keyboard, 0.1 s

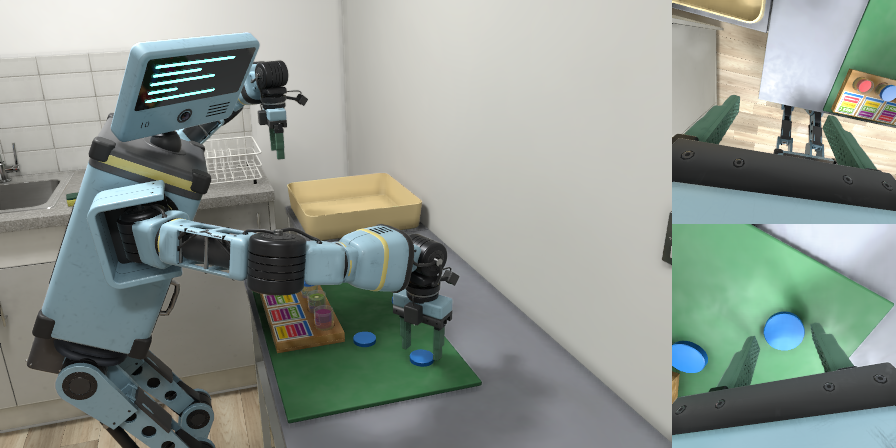R 149 678 1058, 0 100 0, 78 0 -62, 63. L -180 390 1637, 0 100 0, 25 0 -97, 100. Base. Camera 717, -1 35 94, 100 4 0

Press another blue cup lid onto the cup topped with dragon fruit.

R> f2
